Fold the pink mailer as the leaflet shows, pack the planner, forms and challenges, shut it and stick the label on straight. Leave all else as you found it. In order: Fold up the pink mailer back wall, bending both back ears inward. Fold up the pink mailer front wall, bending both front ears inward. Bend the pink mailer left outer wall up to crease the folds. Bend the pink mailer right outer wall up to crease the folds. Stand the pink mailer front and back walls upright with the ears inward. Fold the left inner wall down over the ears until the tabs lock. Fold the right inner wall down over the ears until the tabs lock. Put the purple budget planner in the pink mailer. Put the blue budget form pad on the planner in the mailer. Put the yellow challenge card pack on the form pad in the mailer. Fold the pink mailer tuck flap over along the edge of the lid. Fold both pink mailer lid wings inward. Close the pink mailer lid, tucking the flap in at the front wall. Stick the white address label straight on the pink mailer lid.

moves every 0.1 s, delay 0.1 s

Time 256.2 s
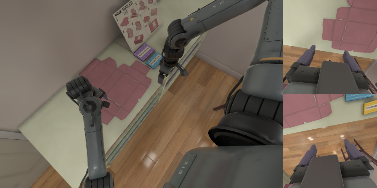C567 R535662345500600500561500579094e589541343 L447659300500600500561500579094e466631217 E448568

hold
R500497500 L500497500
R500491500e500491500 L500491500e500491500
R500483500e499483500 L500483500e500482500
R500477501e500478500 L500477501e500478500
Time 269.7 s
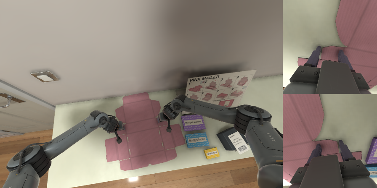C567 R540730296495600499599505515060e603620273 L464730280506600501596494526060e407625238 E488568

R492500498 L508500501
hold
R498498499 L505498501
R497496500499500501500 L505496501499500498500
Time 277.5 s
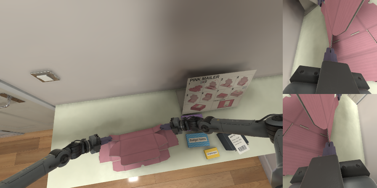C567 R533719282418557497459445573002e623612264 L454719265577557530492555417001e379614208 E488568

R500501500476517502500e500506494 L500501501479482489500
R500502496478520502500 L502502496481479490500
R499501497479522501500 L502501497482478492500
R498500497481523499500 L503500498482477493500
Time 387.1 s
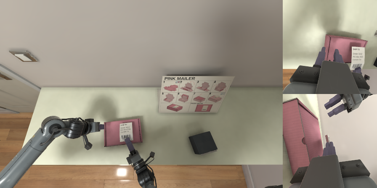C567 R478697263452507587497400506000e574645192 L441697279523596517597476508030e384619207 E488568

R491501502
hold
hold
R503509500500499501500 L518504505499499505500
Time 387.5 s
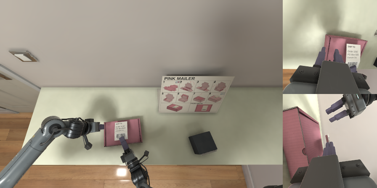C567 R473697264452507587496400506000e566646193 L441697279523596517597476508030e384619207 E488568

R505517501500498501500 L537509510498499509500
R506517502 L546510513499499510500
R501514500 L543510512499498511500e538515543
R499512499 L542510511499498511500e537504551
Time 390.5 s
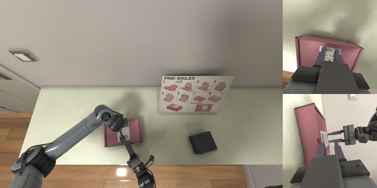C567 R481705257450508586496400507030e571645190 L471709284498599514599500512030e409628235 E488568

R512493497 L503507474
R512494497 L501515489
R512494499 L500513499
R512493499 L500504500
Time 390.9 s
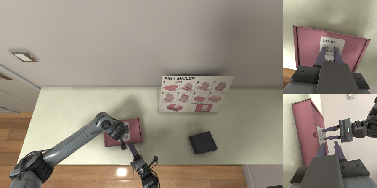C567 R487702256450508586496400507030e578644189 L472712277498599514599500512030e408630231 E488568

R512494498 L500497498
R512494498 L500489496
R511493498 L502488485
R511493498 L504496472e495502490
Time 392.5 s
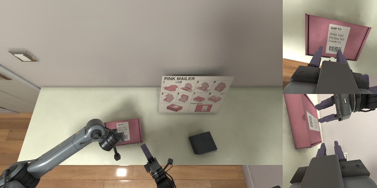C567 R505692254450508586496400507039e599638187 L463701265505599515599493511050e393625220 E488568

R515493499 L459482487501501492500
R516493500 L461482488501501491500
R514494499 L462484489501501492500
R508496500 L477490494501501495500
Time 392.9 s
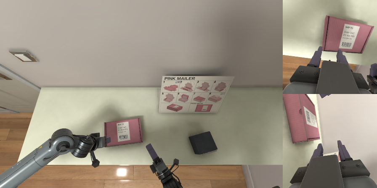C567 R511689254450508586496400507050e604635187 L448694260516597516598482510050e379613207 E488568

L493497498
hold
hold
hold
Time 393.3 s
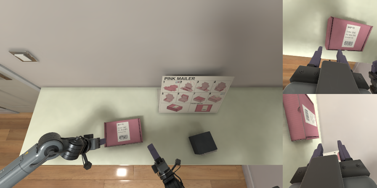C567 R513688254450508586496400507050e606634187 L444693259519597516597479509050e374607201 E488568

hold
hold
hold
hold
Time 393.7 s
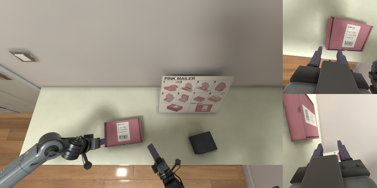C567 R513688254450508586496400507050e606634187 L444693259519597516597479509050e374607201 E488568

hold
hold
hold
hold
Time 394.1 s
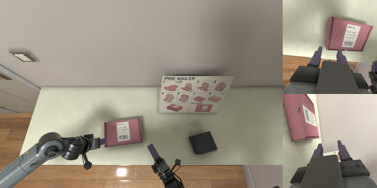C567 R513688254450508586496400507050e606634187 L444693259519597516597479509050e374607201 E488568

done
